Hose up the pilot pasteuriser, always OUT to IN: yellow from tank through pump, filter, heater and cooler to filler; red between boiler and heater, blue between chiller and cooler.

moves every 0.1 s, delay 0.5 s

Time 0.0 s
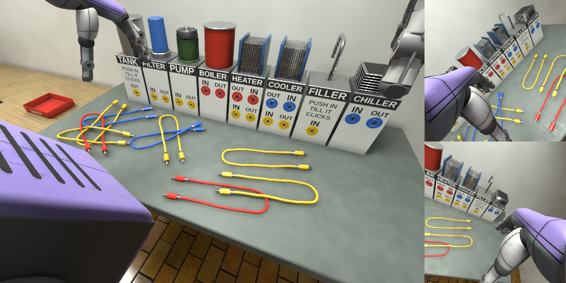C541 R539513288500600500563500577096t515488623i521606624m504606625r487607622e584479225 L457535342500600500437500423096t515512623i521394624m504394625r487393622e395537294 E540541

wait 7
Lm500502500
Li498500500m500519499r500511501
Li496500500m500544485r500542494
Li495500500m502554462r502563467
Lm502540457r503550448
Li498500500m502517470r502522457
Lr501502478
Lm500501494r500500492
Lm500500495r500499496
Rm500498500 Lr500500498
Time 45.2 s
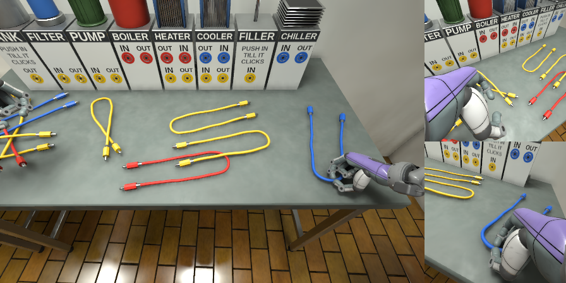C552 R581622310463593496490500600000t517537607i519553609m506545562r490543556e627538231 L401575317542587474483480404015t517474606i517432608m506457575r490460566e384560240 E500552

Rt505527479i507474477
Rt503519486i504482484m500500503r500499502
Rt501503495i501500495m500498507r500499505
Rt500490499i498514498m500499507r500496507
Rt500487501i498516499m500500506r500498507
Rt500486503i498514501m500500503r500499505
Rt500495501i499505501m500500504
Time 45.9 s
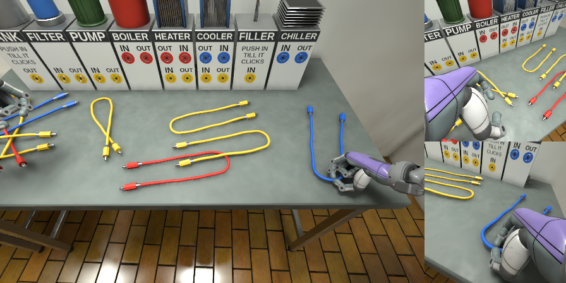C552 R582622310463593496490500600000t517537607i519553609m506545562r490543556e627537231 L401575317542587474483480404015t517474606i517432608m506457575r490460566e384560240 E500552

Rt500500499i500500501
Ri500498500
Rm500500501
hold
hold
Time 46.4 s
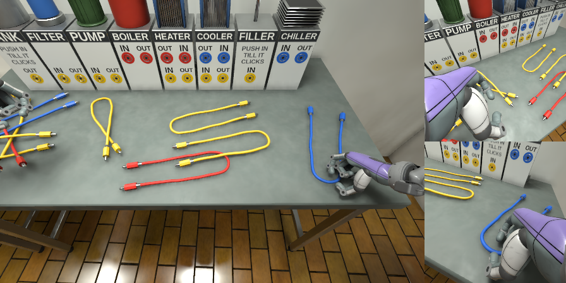C552 R582622310463593496490500600018t517524607i517570607m506543571r490540565e627537231 L401575317542587474483480404015t517474606i517432608m506457575r490460566e384560240 E500552

R500499500
R500496500
R500491500
R501480501498500500500
R502469502494500500500
R505463505485500500500
R507463507477499501500
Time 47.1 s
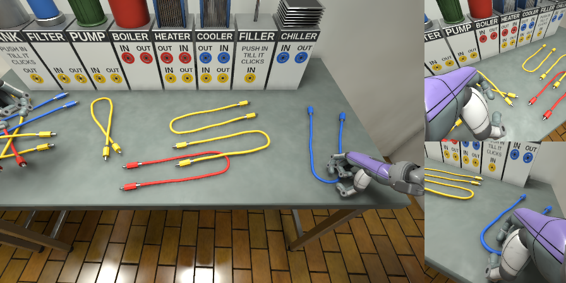C552 R582621310463593496490500600016t517525606i517569608m506543574r490540566e627537231 L401575317542587474483480404015t517474606i517432608m506457575r490460566e384560240 E500552

R510465508474498502500e496538511
R513469508473498503500
R518466510481497503500
R526461511494497504500
R529461509508497504500
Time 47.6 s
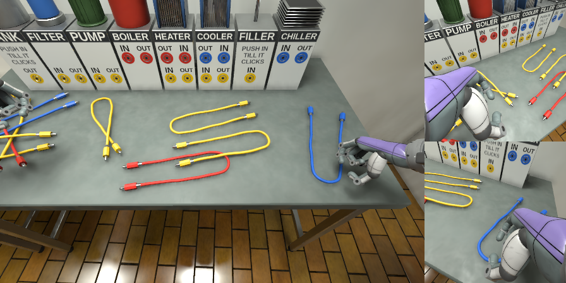C552 R584606312463590478490520598016t517525606i517568607m506543574r490540566e628532232 L401575318542587474483480404015t517474606i517432608m506457575r490460566e384560240 E500552

R524469505517497503500
R519472505517498501500
R514476505512500500500
R508485504506500500500
R504493502
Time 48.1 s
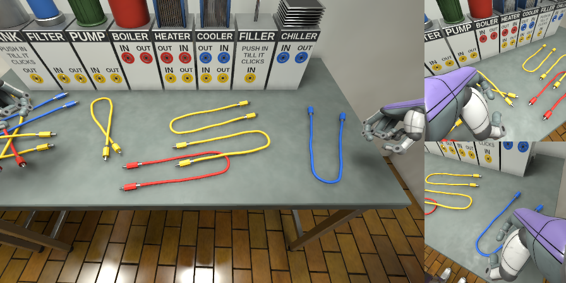C552 R595586316459581458484538591016t517525606i517568607m506543574r490540566e625542240 L401575317542587474483480404015t517474606i517432608m506457575r490460566e384560240 E500552

hold
hold
hold
hold
hold
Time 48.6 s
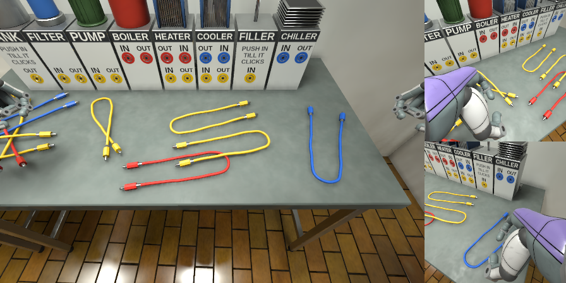C552 R601576318459587474481520596016t517525606i517568607m506543574r490540566e627531234 L401575318542587474483480404015t517474606i517432608m506457575r490460566e384560240 E500552

R500501499
hold
R500501500
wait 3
B501503500
B503508500
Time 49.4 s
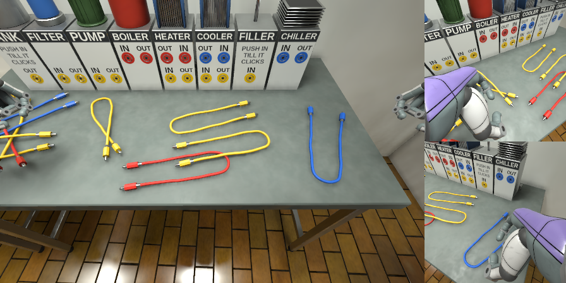C552 R601576318459587473481521596016t517525606i517568607m506543574r490540566e627531234 L401575318542587474483480404015t517474606i517432608m506457575r490460566e384560240 E500552

B505512500
B507517500
R499500500 B509521500
B510525500
B511529500
B513532500
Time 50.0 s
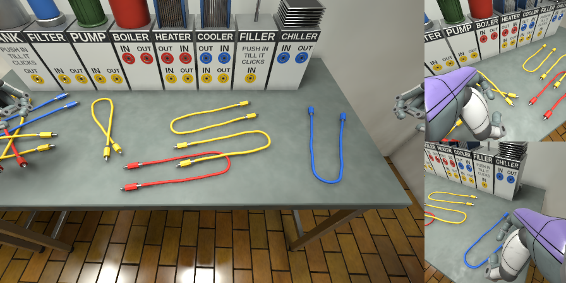C552 R601576318459587473481520596016t517525606i517568607m506543574r490540566e626531235 L401575318542587475483480404015t517474606i517432608m506457575r490460566e383560241 E500552

B514534500
B515535500
B515536500
B515538500
B515537500
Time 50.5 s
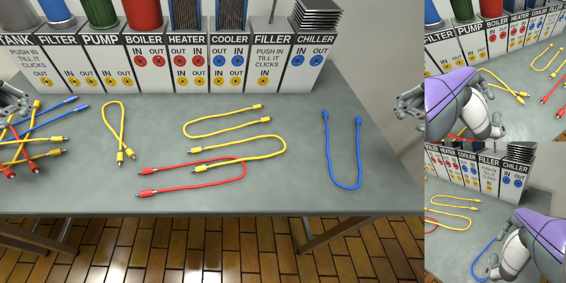C552 R601576318459587473481521596016t517525606i517568607m506543574r490540566e625531235 L401575318542587475483480404015t517474606i517432608m506457575r490460566e382560241 E500552

B515536500
B514535500
B513533500
B512530500
B511527501
